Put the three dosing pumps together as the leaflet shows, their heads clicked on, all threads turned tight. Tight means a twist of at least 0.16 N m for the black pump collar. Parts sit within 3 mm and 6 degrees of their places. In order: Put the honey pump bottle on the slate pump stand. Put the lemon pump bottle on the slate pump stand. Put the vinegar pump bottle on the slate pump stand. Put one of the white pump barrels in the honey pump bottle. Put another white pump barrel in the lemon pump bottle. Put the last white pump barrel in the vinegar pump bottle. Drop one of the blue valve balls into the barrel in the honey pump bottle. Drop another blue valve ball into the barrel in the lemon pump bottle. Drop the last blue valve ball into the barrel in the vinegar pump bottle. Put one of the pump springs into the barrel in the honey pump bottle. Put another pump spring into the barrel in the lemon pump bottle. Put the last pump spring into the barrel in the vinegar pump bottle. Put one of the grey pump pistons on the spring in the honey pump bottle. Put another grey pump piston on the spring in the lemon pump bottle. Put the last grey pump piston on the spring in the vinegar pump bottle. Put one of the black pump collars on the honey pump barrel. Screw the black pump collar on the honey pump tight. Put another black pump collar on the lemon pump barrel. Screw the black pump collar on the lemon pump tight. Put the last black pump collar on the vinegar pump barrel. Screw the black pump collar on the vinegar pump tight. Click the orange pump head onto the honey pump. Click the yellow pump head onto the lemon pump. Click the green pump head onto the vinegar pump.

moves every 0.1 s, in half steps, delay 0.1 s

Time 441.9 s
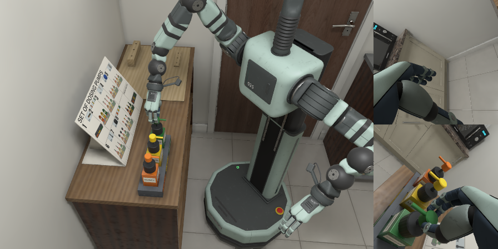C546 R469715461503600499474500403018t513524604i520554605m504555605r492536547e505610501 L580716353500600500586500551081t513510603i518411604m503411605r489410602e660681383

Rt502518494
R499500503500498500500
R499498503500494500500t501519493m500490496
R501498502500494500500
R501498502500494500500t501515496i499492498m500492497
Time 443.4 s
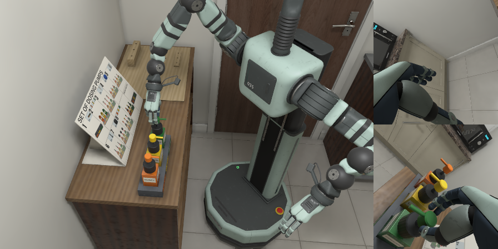C546 R469714461503600499478500402032t513517604i520561605m505562605r492535549e505610501 L580716353500600500586500551081t513510603i518411604m503411605r489410602e660681383

R499488503r500500504
R502478504t500498500i500501500m500502500
R505468506500498500500
R509460511500494500500i500502500
R526456524501488502500t500495500i500505500m500504500
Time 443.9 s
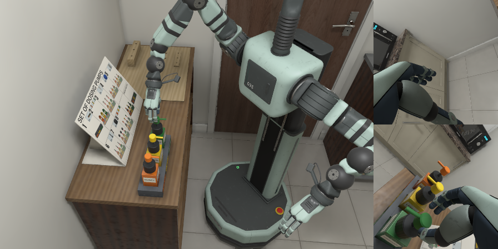C546 R469710461503600499479500402036t513515604i520563605m505564605r492534555e507608503 L580716353500600500586500551081t513510603i518411604m503411605r489410602e660681383

R543456538501482502500t500498500i500502500m500501500
R558458546501478502500t500496500i500504500m500504500
R566460549501476502500t500494500i500506500m500506500
R566466545501478502500t500494500m500507500
R557474540500480500500e545480513
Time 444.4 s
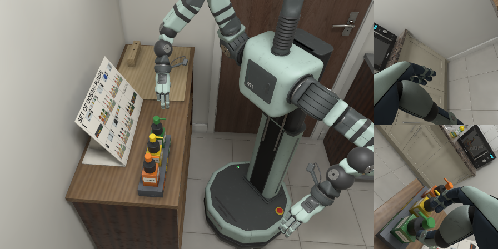C546 R481698471501600500496500400046t512510604i520569605m505569605r492534555e520599511 L580716353500600500586500551081t513510603i518411604m503411605r489410602e660681383

R540484530500484500500i500502500m500502500e529490496
R523492518500490500500e517496490
R510496509e506500493
hold
hold
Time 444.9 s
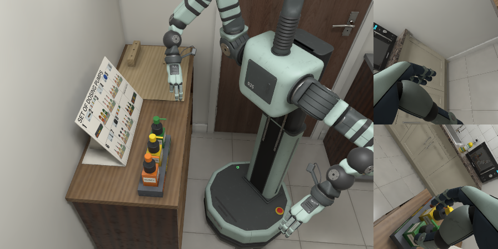C546 R491694477500600500508500400055t512506604i520573605m505573605r492534555e528596511 L580716353500600500586500551081t513510603i518411604m503411605r489410602e660681383

hold
hold
R490504502500498500500
R477510502500494500500t500502500i500498500m500498500
R455518498500492500500t500505500
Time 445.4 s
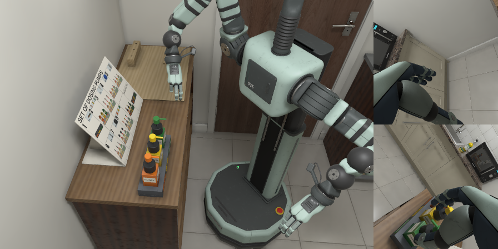C546 R490695477500600500508500400055t512506604i520573605m505573605r492534555e526596511 L580716353500600500586500551081t513510603i518411604m503411605r489410602e660681383

R437524491500490500500t501511500i499495500m500495500r500500499
R428524482500488500500t500503500i500498500m500498500r500500501
R429522473500492500500t500504500i500498500m500498500r500500501
R451514458500502500500t501515497i500491499m500492498r500500499
R475506450498510501500t500501500i500497500m500497500r500499500
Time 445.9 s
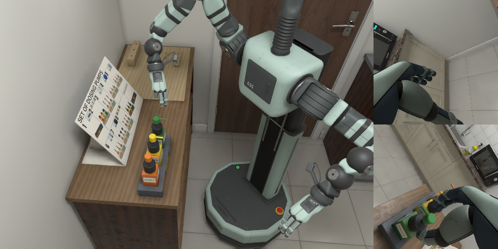C546 R474701472501600501517500402044t513513604i520569605m505569605r492534556e510605510 L580716353500600500586500551081t513510603i518411604m503411605r489410602e660681383

R488512453499512503500t500506500i500496500m500496500r500500499
R490524463499512503500t499493501i500501500m500501501r500500501
R494528481500508500500
R497524497i500501500
hold
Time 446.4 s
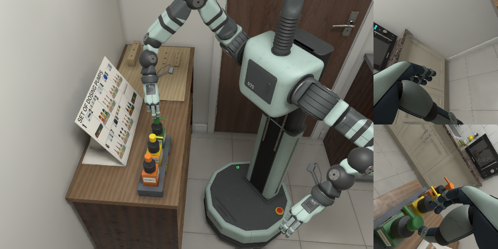C546 R469706461501600501509501400036t513516604i520564605m505565605r492534555e505609504 L580716353500600500586500551081t513510603i518411604m503411605r489410602e660681383

R502502504
hold
hold
R502514504
R502528504
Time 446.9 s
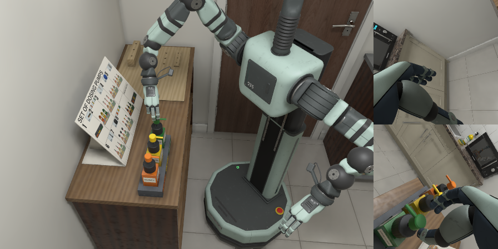C546 R469707461501600501508500400039t512514604i520565605m505565605r492534556e505610503 L580716353500600500586500551081t513510603i518411604m503411605r489410602e660681383

R502532504
R502528504
R501516502
hold
hold
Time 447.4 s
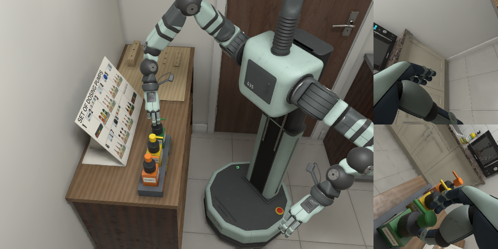C546 R469715461501600501508501400039t512514604i520565605m505565605r492534556e501613501 L580716353500600500586500551081t513510603i518411604m503411605r489410602e660681383

Rt500502500i500499500m500498500
Rt500505500i500495500m500495500
Rt500509500i500492500m500492500
Rt500507500i500490500m500493500
Rt501508499i500496500m500496499r500500499
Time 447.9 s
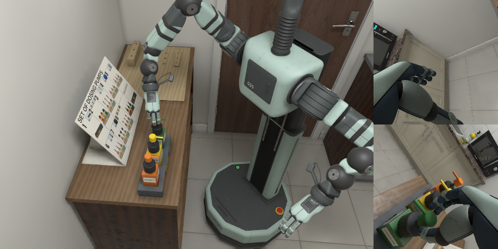C546 R469714461501600501508500400030t512518604i520561605m505561605r492534556e501613501 L580716353500600500586500551081t513510603i518411604m503411605r489410602e660681383

Rt500498500m500499500r500500499
Rm500497500
Rt501509498i499493499m500495499
Rt503525491i498486496m500488495r500500498
Rt504532487i498484494m499486493
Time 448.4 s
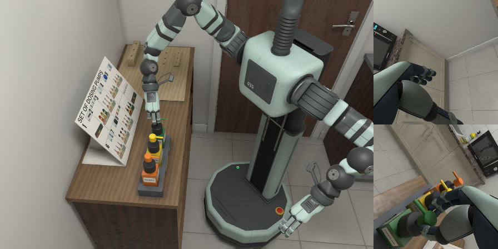C546 R469714461501600501508500400022t513521604i520556605m505556605r492534555e501613501 L580716353500600500586500551081t513510603i518411604m503411605r489410602e660681383

Ri498484494r500500498
Ri498483494m499485493r500500498
Rt503529488i498484494m500486494r500500498
Rt502527489i498485495m500487495r500500498
Rt502525490i498486495m500488495r500500498
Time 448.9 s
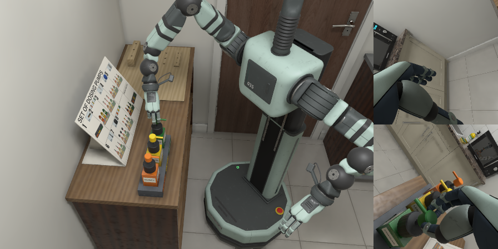C546 R469714461501600501508501400018t513524604i520554605m504554604r492534552e501613501 L580716353500600500586500551081t513510603i518411604m503411605r489410602e660681383

Rt502523492i498488496m500489496r500500498
Rt502520493i498489496m500490496r500500498
Rt501517494i498491497m500492497r500501498
R502500504498504501500t501515495m500493497
R502500504498508501500t501515496i498492498r500501499
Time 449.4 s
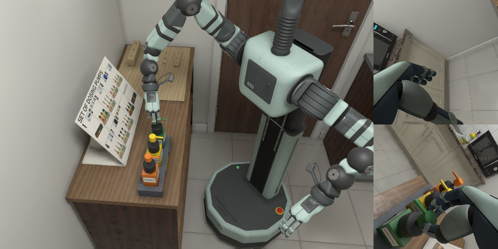C546 R469714461501600501508501400019t512524604i521554605m505555605r492534549e501613501 L580716353500600500586500551081t513510603i518411604m503411605r489410602e660681383

R500498504500508500500t502517495i498491497m500492497r500501499
R499498503500508500500t501514496i498493498m500494498
Rt500505498i500497499m500498499
Rt500500499i501500500m500501500r500499501
R502500504t500499500i501501500
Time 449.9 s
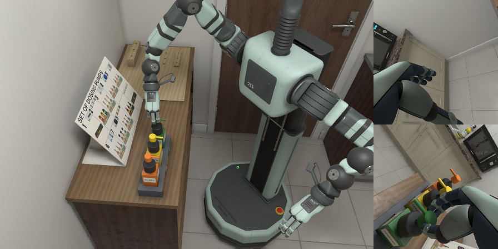C546 R469714461501600500502500400020t512523604i520555605m505555605r492536547e502613501 L580716353500600500586500551081t513510603i518411604m503411605r489410602e660681383

Ri500501500m500501500
Rt500499500i500501500m500501500
Rt500498500i500503500m500503500
Rt500495500i500506500m500506500r500500502
Rm500505500r500499504
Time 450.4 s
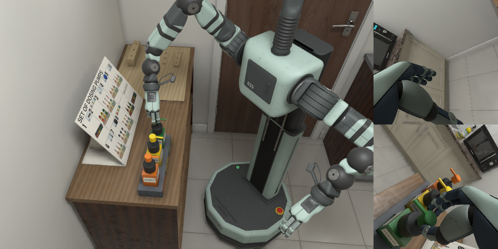C546 R469714461501600500502500400024t512520604i521557605m505557605r492535548e502613501 L580716353500600500586500551081t513510603i518411604m503411605r489410602e660681383

Ri499504500r500499505
R501498502r500500505
R501488502r500500503
R502478504t501499500i500502500m500502500r500500502
R503468507500498500500
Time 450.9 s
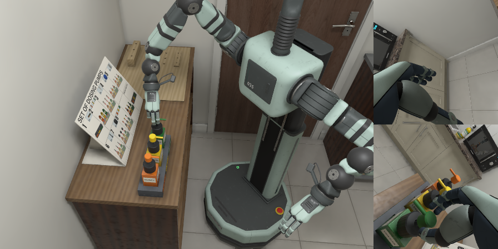C546 R469714461501600500502500400034t512516604i520562605m505562605r492534554e502612502 L580716353500600500586500551081t513510603i518411604m503411605r489410602e660681383

R509460511500496500500t501498500i500502500m500502500
R527456521500488500500t500495500i500505500m500505500
R545454532500480500500t500498500i500502500m500502500
R559456544500476500500t500495500i500504500m500504500
R566460549500476500500t500493500i500506500m500506500
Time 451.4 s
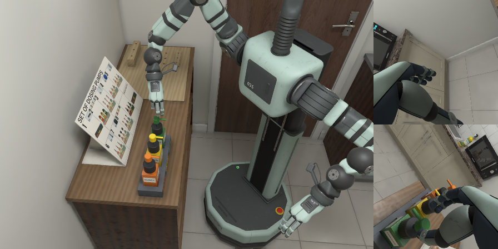C546 R475703465500600500511500401042t513513604i520567605m505567605r492534555e510605506 L580716353500600500586500551081t513510603i518411604m503411605r489410602e660681383

R563466548500478500500i500506500
R555474544499480498500
R539484533501486497500
R522492521502492499500
R511496510500496500500
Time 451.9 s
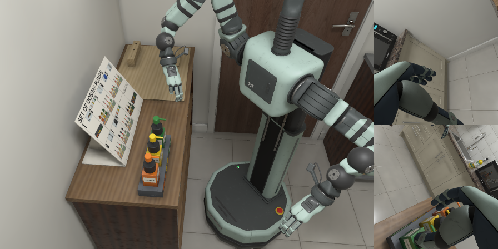C546 R490695476501600500529500404054t512506604i520573605m506573605r492534555e522598513 L580716353500600500586500551081t513510603i518411604m503411605r489410602e660681383

hold
hold
hold
hold
hold
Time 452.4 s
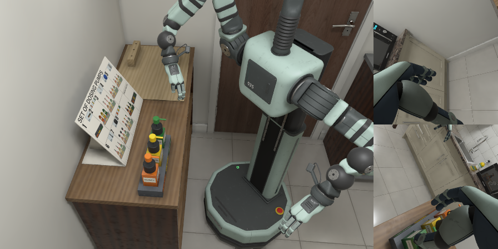C546 R491694477501600500531500405055t513506604i520573605m506573605r492534555e523597513 L580716353500600500586500551081t513510603i518411604m503411605r489410602e660681383

hold
hold
hold
hold
hold
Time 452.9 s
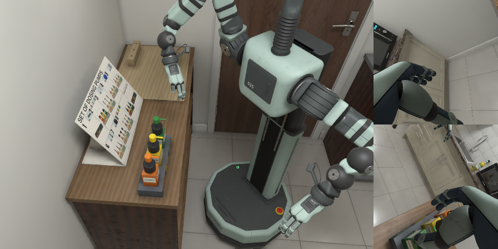C546 R491694477501600500531500405055t513506604i520573605m506573605r492534555e523598513 L580716353500600500586500551081t513510603i518411604m503411605r489410602e660681383

done
